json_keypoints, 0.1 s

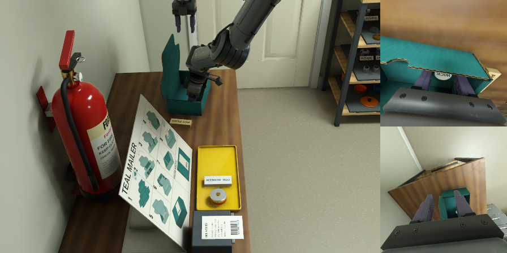R 450 -237 220, 0 7 -100, -100 1 0, 50. L 393 25 21, 24 0 -97, 3 100 0, 51. Base. Camera 99 1301 1025, 18 -74 -65, -98 -18 -7
{"right": {"points": [449.8, -244.4, 339.9, 485.3, -237.0, 220.3, 415.0, -236.2, 220.1]}, "left": {"points": [363.5, 25.2, 137.3, 393.7, 60.4, 21.1, 391.6, -10.6, 20.7]}, "base": [0.0, 0.0, 0.000]}

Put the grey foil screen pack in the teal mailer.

{"right": {"points": [449.8, -244.4, 340.0, 485.3, -237.0, 220.3, 415.0, -236.1, 220.2]}, "left": {"points": [363.1, 25.1, 151.3, 393.2, 60.4, 35.0, 391.2, -10.6, 34.7]}, "base": [0.0, 0.1, 0.000]}
